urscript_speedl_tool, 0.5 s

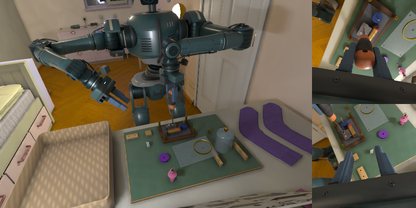R -145 359 564, 72 69 -6, -8 0 -100, 41. L 43 389 644, 1 100 0, 51 0 -86, 30. Base. Camera 590, -4 55 84, 100 7 0

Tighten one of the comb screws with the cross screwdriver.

speedl(in_tool([0.000, 0.000, 0.000, 0.00, 0.00, 0.00]), a=5) # right
rq_move(159) # right
speedl(in_tool([0.000, -0.002, -0.010, 0.00, 0.00, -0.01]), a=5) # left
rq_move(255) # left
set_base([0.000, 0.000, 0.000])
